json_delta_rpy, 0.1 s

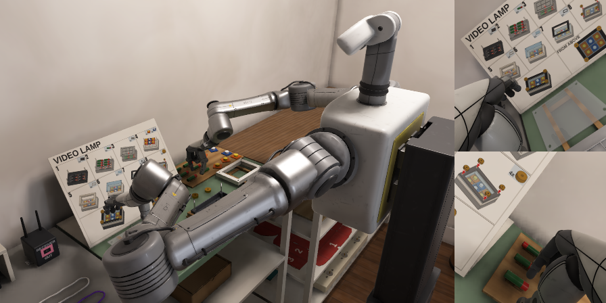R 711 -87 56, 0 0 -100, 100 1 0, 17, tips 15 27 134, 16 74 135, 7 47 81, -11 43 71. L 537 351 124, 0 0 -100, -100 0 0, 104, tips 6 39 115, 25 -142 112, 7 -142 113, -11 -143 109. Base. Camera -246 914 830, 56 -70 -45, -78 -63 1

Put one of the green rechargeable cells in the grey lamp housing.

{"right": {"position": {"x": 5.8, "y": -0.3, "z": -5.8}, "grip": 0.10}}
